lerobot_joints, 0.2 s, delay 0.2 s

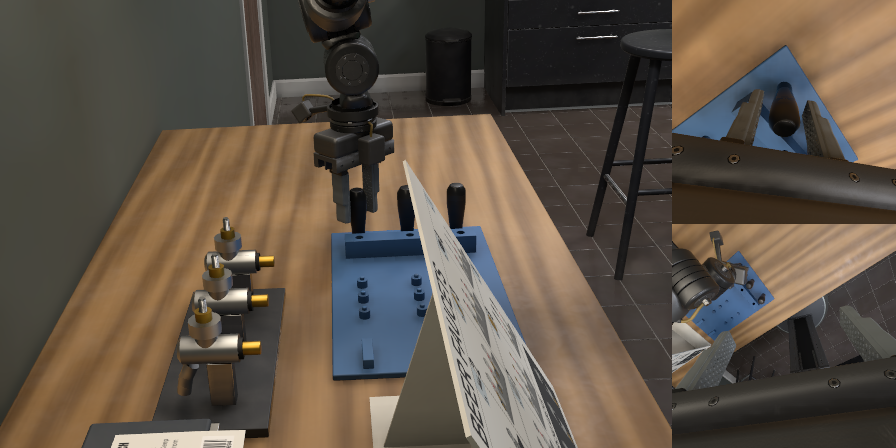R joints 150 -9 -132 96 -29 54 -157, 457 20 511, 0 0 -100, 0 -100 0, 110. L joints 75 22 -110 89 -64 -13 130, 491 184 57, 0 0 -100, -44 -90 0, 42. Torso joints 904. Camera 67 1291 552, 35 -85 -40, -93 -36 -5
{"right_j1.pos": 149.9, "right_j2.pos": -8.9, "right_j3.pos": -131.7, "right_j4.pos": 95.6, "right_j5.pos": -29.0, "right_j6.pos": 53.9, "right_j7.pos": -157.4, "right_grip.pos": 100, "left_j1.pos": 75.4, "left_j2.pos": 22.3, "left_j3.pos": -110.2, "left_j4.pos": 89.0, "left_j5.pos": -64.1, "left_j6.pos": -12.9, "left_j7.pos": 130.0, "left_grip.pos": 38, "t1.pos": 904.2}

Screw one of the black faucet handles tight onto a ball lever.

{"right_j1.pos": 149.9, "right_j2.pos": -8.9, "right_j3.pos": -131.7, "right_j4.pos": 95.6, "right_j5.pos": -29.0, "right_j6.pos": 53.9, "right_j7.pos": -157.4, "right_grip.pos": 100, "left_j1.pos": 74.9, "left_j2.pos": 22.2, "left_j3.pos": -110.4, "left_j4.pos": 88.3, "left_j5.pos": -63.6, "left_j6.pos": -13.2, "left_j7.pos": 129.4, "left_grip.pos": 38, "t1.pos": 904.2}
